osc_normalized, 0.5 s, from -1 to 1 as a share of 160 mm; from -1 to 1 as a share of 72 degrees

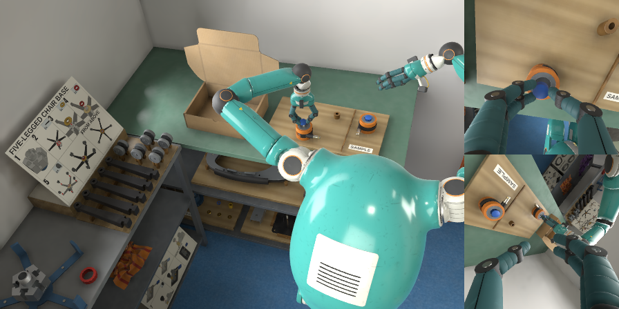R 472 82 293, -22 76 -61, -70 31 64, 36, tips 0 -27 146, 12 26 146, -12 26 147. L 392 357 101, 1 -1 -100, 28 -96 1, 17, tips 0 18 145, 12 -16 146, -12 -16 146. Base. Camera -856 -173 1431, 55 39 -74, 46 -88 -12

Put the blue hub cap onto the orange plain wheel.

[0.000, 0.000, 0.000, 0.000, 0.000, 0.000, 0.42, 0.000, 0.000, 0.000, 0.000, 0.000, 0.000, 0.000, 0.000, 0.000, 0.012, -0.015, -0.078, 0.004, 0.005, 0.000, 0.97, 0.000, 0.000, 0.000, 0.000, 0.000, 0.000, 0.000, 0.000, 0.000, 0.000, 0.000, 0.000]
